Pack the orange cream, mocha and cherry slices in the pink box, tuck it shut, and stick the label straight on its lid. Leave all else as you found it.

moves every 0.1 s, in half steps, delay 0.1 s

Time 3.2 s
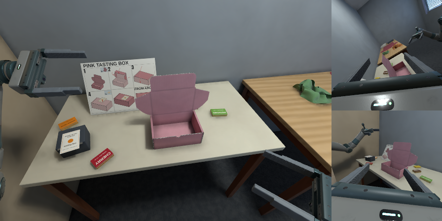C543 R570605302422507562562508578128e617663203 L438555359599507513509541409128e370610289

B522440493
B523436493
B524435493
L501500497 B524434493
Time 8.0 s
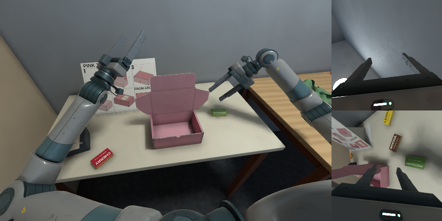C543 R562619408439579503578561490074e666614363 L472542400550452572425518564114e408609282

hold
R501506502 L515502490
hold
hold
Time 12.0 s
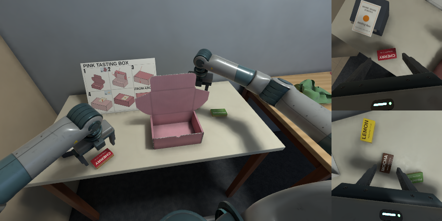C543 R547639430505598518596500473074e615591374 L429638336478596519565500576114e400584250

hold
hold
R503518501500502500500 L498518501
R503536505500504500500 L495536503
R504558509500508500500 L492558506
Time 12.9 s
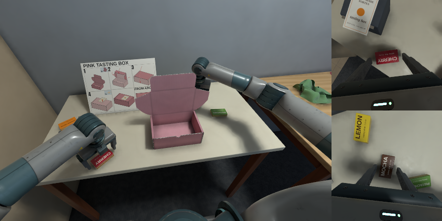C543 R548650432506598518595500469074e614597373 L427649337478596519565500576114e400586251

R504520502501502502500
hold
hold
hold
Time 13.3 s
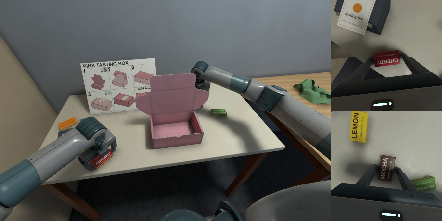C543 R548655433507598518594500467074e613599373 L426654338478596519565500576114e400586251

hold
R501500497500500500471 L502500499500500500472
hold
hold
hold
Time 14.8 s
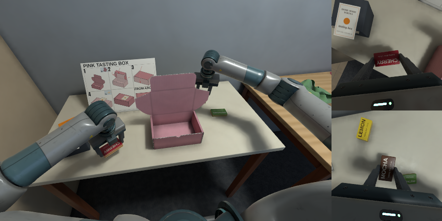C543 R556636427503597523599501483049e625592375 L441640345481596522575500566089e401587262

R578436409506454498500 L634444560500538500500
R568456412504460499500e610456483 L634446560500538500500e547494652
R551474430502470499500 L637450561500538500500e556490651
R531488457 L640458561500540500500e560474643
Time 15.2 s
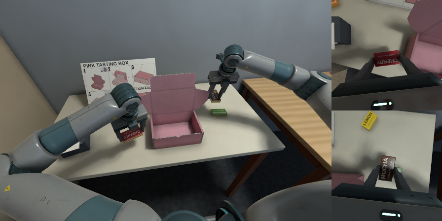C543 R568625413497596528600500508049e647584373 L464630356486596526588500548089e406588286

L642472565500540500500
Re500496500 L642486565500540500500e576470627
R501500497 L636510559502536499500e577488615
L621536552502532499500e569508593
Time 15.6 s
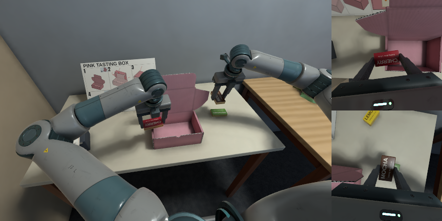C543 R571624409497596527599500513049e653581372 L487626367492596527596501526089e418585310

L591568537502524499500e552538564
L552596520e529556531
L522608507e508560504
L504608499
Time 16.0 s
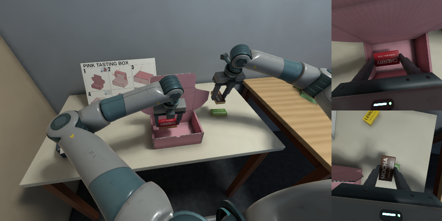C543 R571624409496596527599500513049e653581372 L502637373495596528599501514089e427588323

L501588497
L501566497
L501540497
L501520497
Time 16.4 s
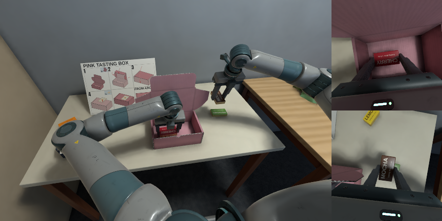C543 R570624409497596527599500513049e653581372 L502651373496596529599500514089e427597322

hold
hold
hold
R503500466 L502502499500500500510
R505500431e520474494 L502496499500500500508
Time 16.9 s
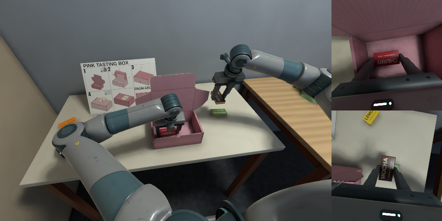C543 R571624409497596527599500513049e653581372 L502653373496596529599500514089e427599321

R500502391e520470494 L501468497
R487502373500498500500e501464497 L501432497
R447504378e459456507 L496392498
R411504399e411458515 L486374497500498500500
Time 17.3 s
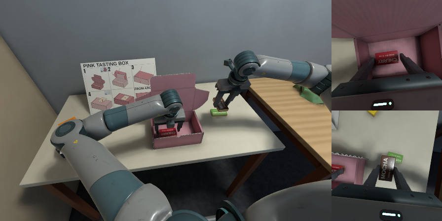C543 R569624392496596528599500514049e655577371 L502646373496596529599500514097e427596322

R378506429e374464519 L449380494501494502500
R360508449 L408406486503488501500
R353508463 L372432484504484502500
R352510469 L356452485504482502500
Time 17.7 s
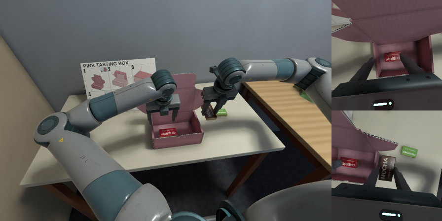C543 R549625381497596527599499514049e638571374 L492627372495595530598500518097e423585318

R370528473 L349470493504482502500
R393552479 L347484501505480504500e443496396
R434582485 L347500511505480504500e453502404
R468600493 L347510518505480504500e462504414
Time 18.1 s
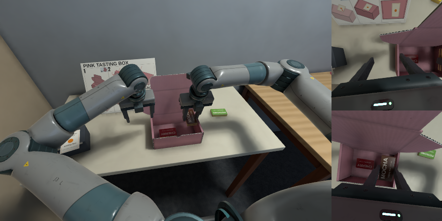C543 R527631377497596527599499514049e614572374 L466622371491594531596500528097e412583300

R493608497 L348522523505480504500e468508422
R502596499 L348524527505480504500
R503574498 L348526527505480504500
R503552498 L348526527505480504500
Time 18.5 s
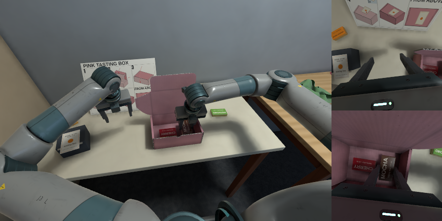C543 R525647376496596527599500514049e611583374 L440625376486594532592501539097e406584286

R503528498 L348526527506482505500
L348526527506482505500
L347526528508482504500
L348526527507480503500
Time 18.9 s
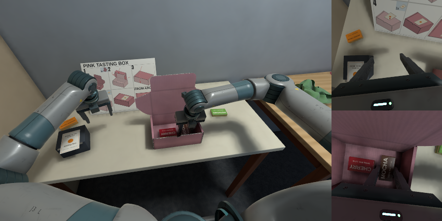C543 R525652376496596527599500514049e611587374 L414630380481593533587501549097e404586279

L348526527507480503500e501502504
L350526529505480504500
R502502499 L350526529506480505500
L352524529506482505500
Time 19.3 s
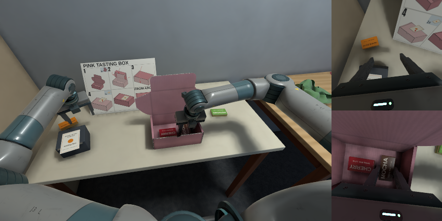C543 R525652376496596527599500514049e611587374 L388634385477592533581500558097e404587279

L366522525506484505500
L390518520505486504500
L431512513
L467506508502494503500
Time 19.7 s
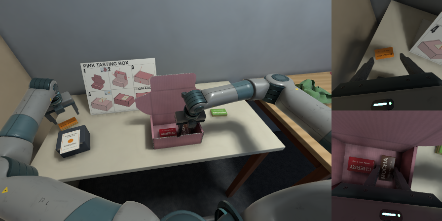C543 R525653376496596527599500514049e611587374 L366638389473591532576499566097e405588284

hold
hold
hold
hold
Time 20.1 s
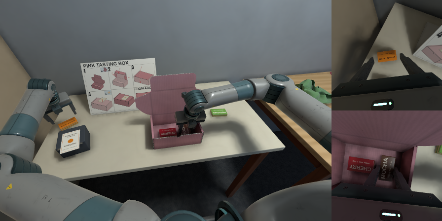C543 R525652376496596527599500514049e611587374 L363638390471590532574500567097e406589286

hold
L504498499
hold
L504498499
L503498501
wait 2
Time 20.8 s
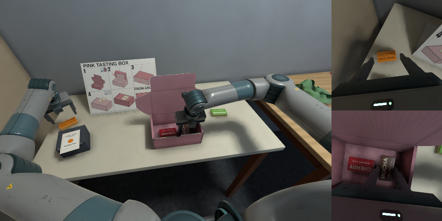C543 R525652376496596527599500514049e611587374 L364638390471590532574500567097e406589287

hold
R502500499500500500510 L501516502500500500517
R502494499500500500508 L497534507
R502466499 L494556512
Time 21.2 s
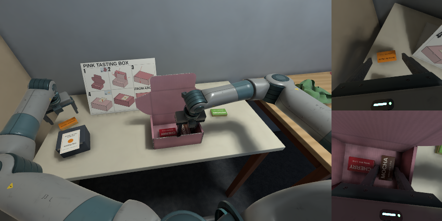C543 R525652376496596527599500514059e611587374 L364639391471590532574500567114e406589287

R503432498 L490566514
R509394499 L490566514
R523376501 L492556510501500502500
R565394506 L496536505
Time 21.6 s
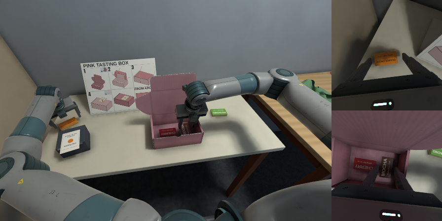C543 R526640376496596527599500514057e611581374 L362650393471590532574500567114e408593290

R607428511
R641460514 L503504501
R655476517
R658484517
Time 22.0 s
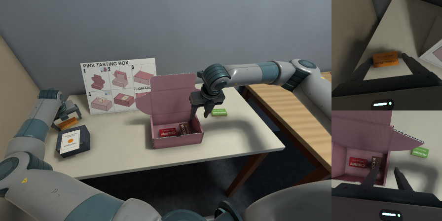C543 R543628378496596527599500514057e626573374 L361653394471590532574500567114e408594291

R655486517
R641488514e636492472
R619490510e616494471
R578494507
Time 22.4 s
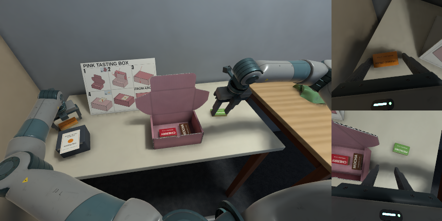C543 R565625381496596527599500514057e652573371 L361654394471590532574500567114e408594291

hold
hold
R504502499
hold
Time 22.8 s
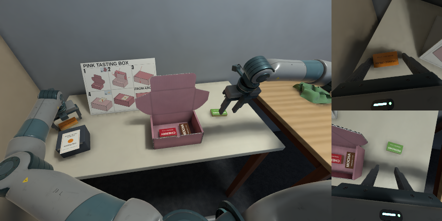C543 R574624382496596527599500514057e661572369 L361654394471590532574500567114e408594291

hold
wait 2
L501500497
hold
R503500498
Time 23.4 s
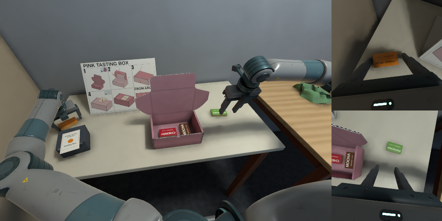C543 R575624382496596527599500514057e661572368 L361654394471590533574500567114e408594291

hold
hold
L503498498500500500471
hold
R502502499
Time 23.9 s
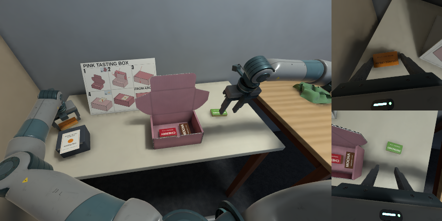C543 R575624382496596527599500514057e661572368 L361654394471590532574500567089e408594291

hold
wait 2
L502488499
L503466498
L524444493500502500500
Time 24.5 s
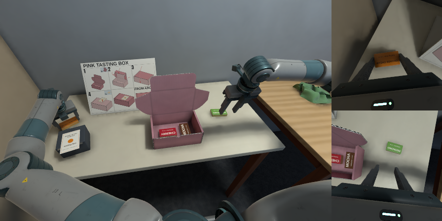C543 R575624382496596527599500514057e661572368 L361653394471590532574500567089e408594291

L561432487500508500500
L600428482500512500500
L628434477500516500500e484472455
L641440475500518500500
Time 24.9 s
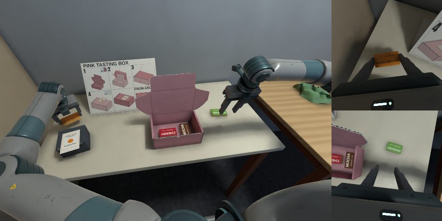C543 R575624382496596527599500514057e661572368 L372642392472590534577500563089e406591287

L647444474499518498500
L650448474498518497500
L652450473498518497500
L652456470499520498500
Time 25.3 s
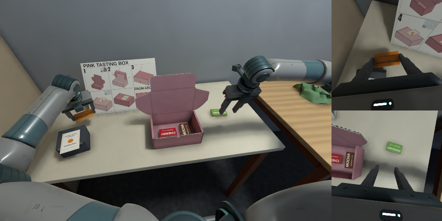C543 R575624382496596527599500514057e661572368 L396632388475590537583500555089e404587280

L653464465499520498500
L654476459499520498500
L655486456499520498500
L655494453499520498500e503496515
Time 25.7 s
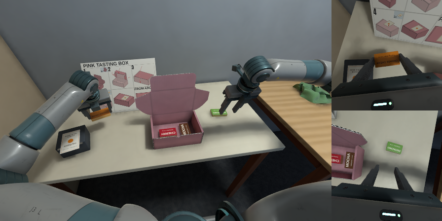C543 R575624382496596527599500514057e661572368 L421626383479590540589500546089e404586279

L656500451499518498500e505492525
L657502452499518498500
L657504457499518498500
L659504466499520498500
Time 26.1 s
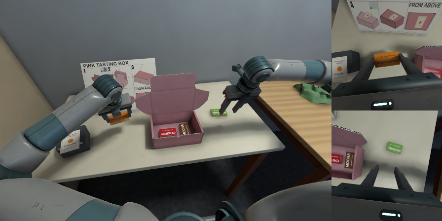C543 R575624382496596527599500514057e661572368 L446626375484589542593500536089e405585282

L659502477497520499500
L662502488497520499500
L663500499499518498500e560496626
L662502505499518498500e570496629
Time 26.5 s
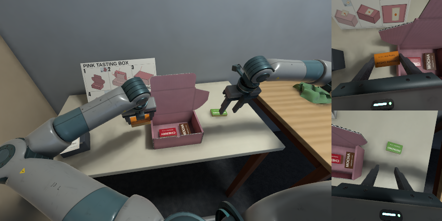C543 R575624382496596527599500514057e661572368 L473626371489590543597500525089e410586296

L659504509500518500500e580494630
L637526508500516500500
L597562503500512500500
L555590498
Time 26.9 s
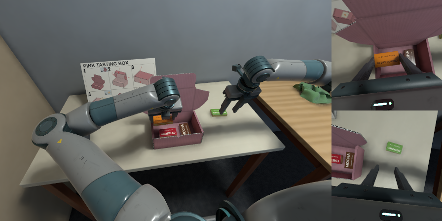C543 R575624382496596527599500514057e661572369 L498628373492590543599501516089e423586317

L523600498
L508586497
L501566497
L501540497
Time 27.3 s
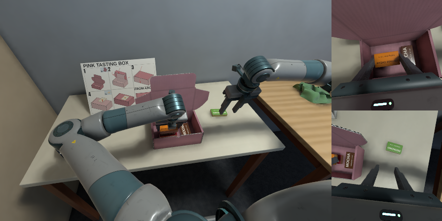C543 R575624382496596527599500514057e661572368 L502644373494590543599500514089e426595321

L501520497
L502508499
hold
hold
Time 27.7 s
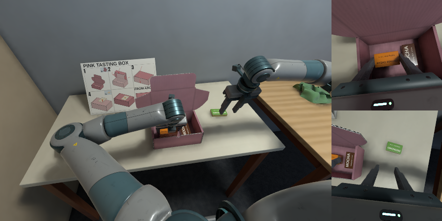C543 R575624382496596527599500514057e661572368 L502647373494590543599500514089e426599320

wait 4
L499502498
hold
hold
hold
L502502499500500500510
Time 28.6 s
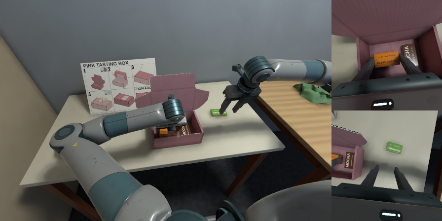C543 R575624382496596527599500514057e661572368 L502647373494590543599500514089e426599320

L502502499500500500508
hold
hold
L501494497
L501458497e499466506
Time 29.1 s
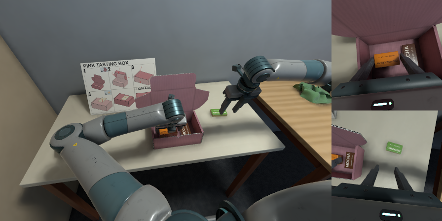C543 R575624382496596527599500514057e661572368 L502648373494590543599500514097e426599320

L502418499e501442512
L502386499e506422515
L503384498
L501414497
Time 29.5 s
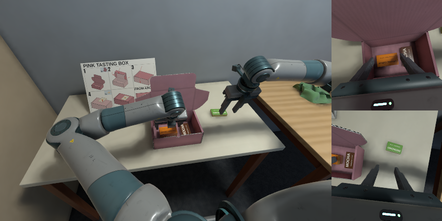C543 R575624382496596527599500514057e661572368 L502639373494590544599500514097e426591321

L501456497
hold
hold
hold
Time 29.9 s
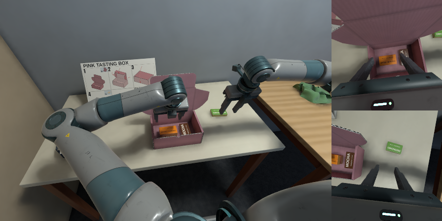C543 R575624382496596527599500514057e661572368 L502626373494590543599500514097e427585322

hold
B498502500
B491510500
B482521501
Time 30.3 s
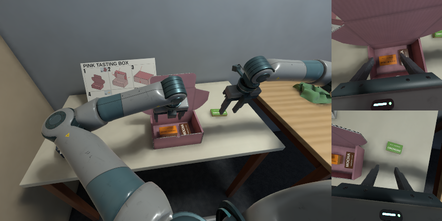C543 R575624382496596527599500514057e661572368 L502626373494590543599500514097e426585322

B474531501
B467539502
B462544502
B460546502
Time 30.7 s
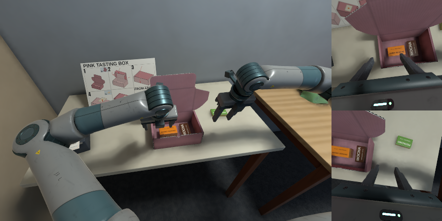C543 R561624367496596527599500515057e650572357 L488626358494590543599500514097e415585310

B461545502
B464542502
B469536502
B475528502
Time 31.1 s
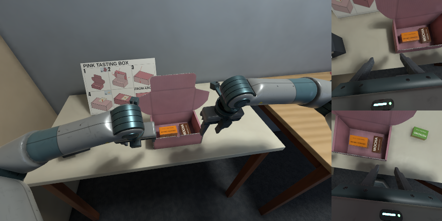C543 R544624349496596527599500515057e632572338 L471626339494590543599500515097e398585290

B484518501
B493508500
hold
hold
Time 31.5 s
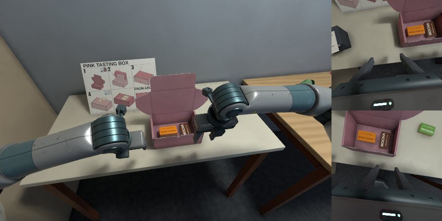C543 R538624342496596527599500515057e624572330 L465626332494590543599500515097e391585281

hold
hold
hold
hold
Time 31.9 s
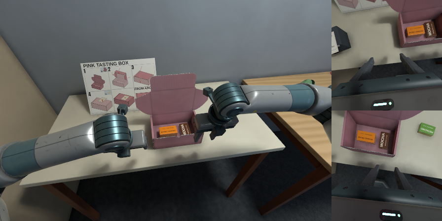C543 R538624342496596527599500515057e624572330 L465626333493590543599500515097e391585281

hold
R510498518501486502503 L499496516500514500463
R518492534502472503500 L497492534500528500500
R529486556503456505500 L493486553500546500500
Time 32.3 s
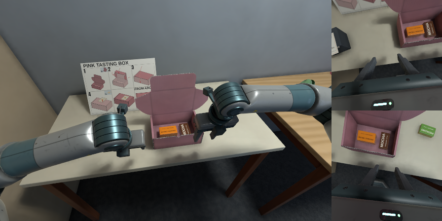C543 R538624343495596527599500517061e625572330 L465626333494590543599500513079e390585281

R535484568503446505500 L492482566500556500500
R539484578505440507500 L490480573500562500500
R539484580505438507500 L489480576502564499500
R539482580506436505500 L489480576502566499500
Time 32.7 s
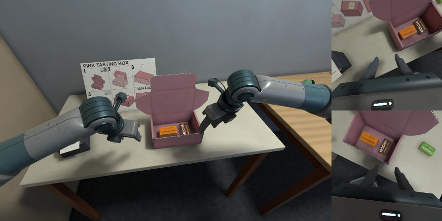C543 R543622354485596525590502544060e636575326 L464623344507590542599500484060e387585277

R539482580506436505500 L489480576503566501500
R540482579506436505500 L488480574503566501500
R542482578506436508500 L488480574501564502500
R539482578506436508500 L487480572501564502500
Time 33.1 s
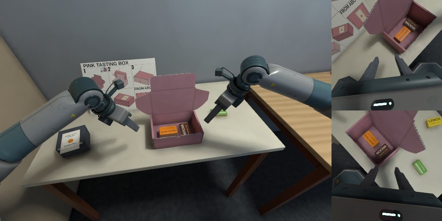C543 R551618369472594519564503577060e643578322 L462619358524590535583500444060e388586277

R539482578506436505500 L487478572500564500500
R535482578506436505500 L486480571502566499500
R533482579506436505500 L486480571503566501500
R527484581506438505500 L485482569503566501500
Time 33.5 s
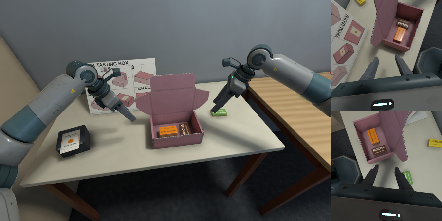C543 R557615383463592509531504595060e643580322 L459616371536591523556499417060e394585285

R525484582506438505500 L485480569501564502500
R521486573506444505500 L486482561501556502500
R515490560505454504500 L488486550501548502500
R509494535504470502500 L493490529501530502500
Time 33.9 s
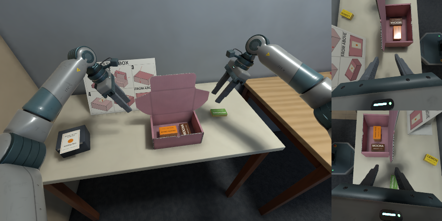C543 R561612396458591497496502600060e632578328 L456612383542590509523499403060e407581297

R503496515
hold
hold
hold
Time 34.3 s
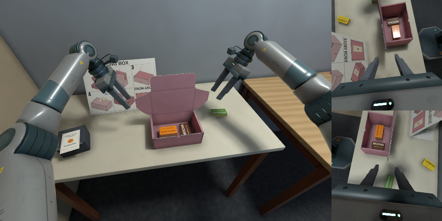C543 R562611400458590494486501599060e625576330 L456611385542591505514499401060e414578301

hold
hold
hold
R497500495 L499502496
hold
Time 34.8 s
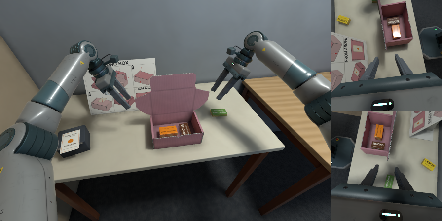C543 R562611400458591494487500599060e625576330 L456611385542591505514499401060e414578301

hold
hold
hold
R487506495500500500468 L513506498500500500468
R471514493 L527514501
